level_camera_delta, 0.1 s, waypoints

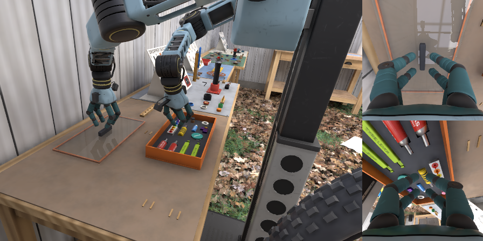R 23 342 735, 23 94 26, -75 0 66, 12, tips 19 -14 131, 19 14 131, -19 14 131, -19 -14 131. L -250 369 733, 0 100 0, 96 0 -29, 26, tips 18 21 131, 19 -21 131, -19 -21 131, -19 21 131. Base. Camera 422, 3 42 91, 100 -8 0

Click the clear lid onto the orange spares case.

R503496511500500500501t500500500i500500500m500499500r500501500 L500505500499499500499t500500500i500500500m500499500r500500500 B500500500
